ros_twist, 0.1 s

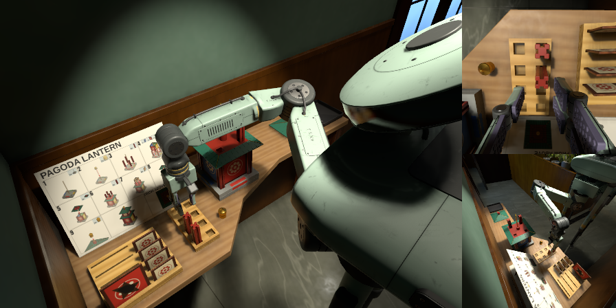R 619 118 157, 0 -1 -100, 12 99 -1, 38. Base. Camera 56 422 889, 56 -50 -66, -69 -73 -4

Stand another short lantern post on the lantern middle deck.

twist: {linear: {x: 0.000, y: 0.007, z: -0.029}, angular: {x: 0.00, y: 0.00, z: 0.00}}
gripper: {position: 0.038}
cmd_vel: {linear: {x: 0.000, y: 0.000}, angular: {z: 0.00}}
